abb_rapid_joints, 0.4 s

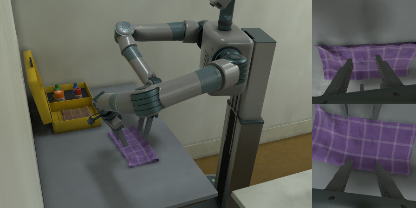R joints 93 0 -121 119 -116 65 106, 429 71 64, 19 6 -98, 35 -94 1, 56. L joints 88 32 -114 94 -71 67 -98, 535 139 68, -33 -16 -93, 46 -89 -1, 56. Torso joints 763. Base. Camera 572 1495 1045, -12 -86 -49, -99 12 4
T_ROB_R: MoveAbsJ [93.3,0.2,-120.9,118.9,-115.7,64.7,106.3], vmax, fine, tool0;
T_ROB_R: g_MoveTo 55.9;
T_ROB_L: MoveAbsJ [88.2,31.7,-113.8,94.4,-70.6,67.0,-98.0], vmax, fine, tool0;
T_ROB_L: g_MoveTo 56.4;
Set_torso [762.9];
Set_base [0.0,0.0,0.0];

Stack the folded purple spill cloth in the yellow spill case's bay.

T_ROB_R: MoveAbsJ [92.6,-1.7,-120.7,118.4,-115.9,66.2,110.0], vmax, fine, tool0;
T_ROB_L: MoveAbsJ [86.6,27.6,-112.8,90.5,-69.3,70.3,-106.7], vmax, fine, tool0;
